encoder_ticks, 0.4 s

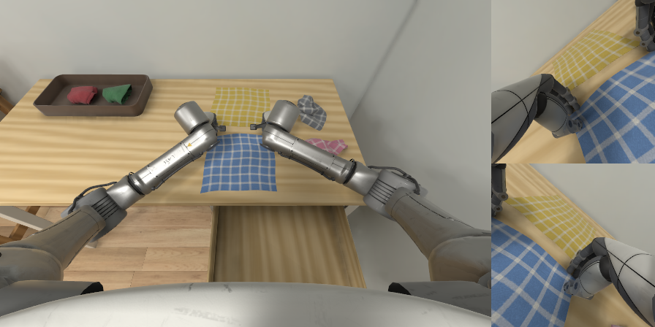R joints 39 26 -54 94 15 -74 59, 679 -84 836, 0 0 -100, 100 7 0, 17, tips 16 34 135, 25 68 135, 7 67 135, -11 69 131. L joints 32 25 -43 97 12 -75 49, 674 133 836, 1 0 -100, -100 6 -1, 19, tips 16 -32 134, 25 -67 136, 6 -67 135, -12 -67 131. Torso joints 774. Base. Head 0 56. Camera 125 0 1460, 56 0 -83, 0 -100 0
2490,2344,1439,3119,2220,1202,2722,17,16,34,135,25,68,135,7,67,135,-11,69,131,2407,2334,1561,3150,2188,1192,2609,19,16,-32,134,25,-67,136,6,-67,135,-12,-67,131,774,0,0,2048,2049,2684

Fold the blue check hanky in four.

2483,2346,1438,3130,2213,1199,2726,3,17,42,135,25,61,135,7,59,135,-11,62,131,2398,2336,1559,3158,2182,1191,2612,5,17,-38,134,25,-58,135,6,-59,135,-12,-59,131,774,0,0,2048,2049,2684
